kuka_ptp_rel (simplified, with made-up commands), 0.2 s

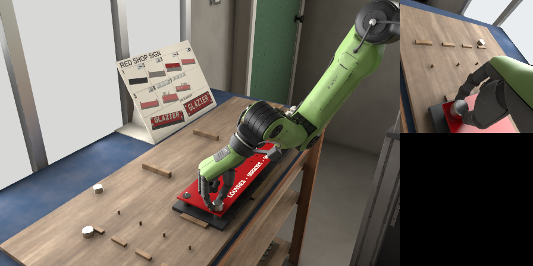R joints 8 22 116 -94 38, 489 -307 67, 0 0 -100, 82 -57 0, 0, tips 5 37 124, 27 59 126, 7 44 72, -10 42 64. Torso joints 739. Base. Camera 982 127 579, -63 -63 -45, -71 71 1

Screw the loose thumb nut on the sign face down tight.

PTP_REL {A1 -0.02, A2 0.00, A3 0.05, A4 -0.02, A5 0.01}
SET_thumb({thumb_x 2.9, thumb_y -0.3, thumb_z -1.2})
SET_index({index_x -2.0, index_y 0.9, index_z -0.7})
